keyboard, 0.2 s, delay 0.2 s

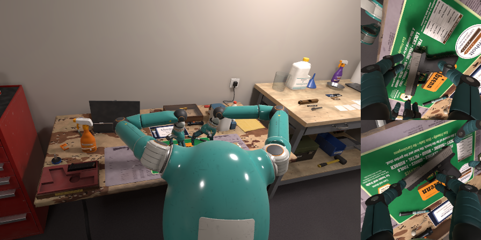R 192 847 1055, -35 93 -6, -94 -35 6, 61, tips 0 -40 146, 12 39 146, -12 38 147. L 55 857 1005, -1 100 1, -61 -2 79, 70, tips 0 44 144, 12 -42 145, -12 -43 145. Base. Camera 943, 5 54 84, 100 -9 0

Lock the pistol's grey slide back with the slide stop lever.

-
